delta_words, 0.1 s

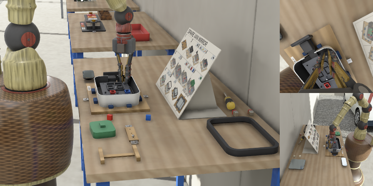R -65 599 1893, 0 100 0, 96 0 -27, 12. Base. Camera 658, 0 33 94, 100 -1 0

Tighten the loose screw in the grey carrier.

R left 3 up 1 ccw 28 B500500500
